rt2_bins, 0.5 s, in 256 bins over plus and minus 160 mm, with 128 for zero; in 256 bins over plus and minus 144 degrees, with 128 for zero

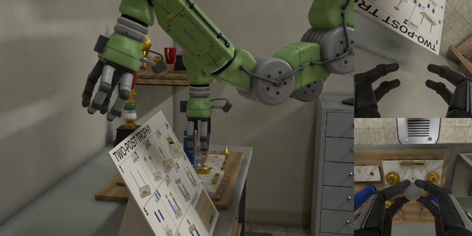R 403 -60 888, 0 0 -100, -2 100 0, 7, tips 19 -12 145, 18 11 145, -18 11 145, -18 -12 145. L 507 471 1084, 35 19 -92, -49 87 -1, 54, tips 18 35 134, 18 -35 134, -18 -34 134, -18 35 134. Base. Camera 163 1415 1270, 20 -96 -19, -98 -20 0

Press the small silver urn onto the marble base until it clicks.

0 127 127 111 128 129 127 255 128 128 128 129 128 128 129 128 129 129 128 128 128 128 128 128 128 128 145 128 128 128 128 128 128 128 128 128 128 128 128 128 128 128
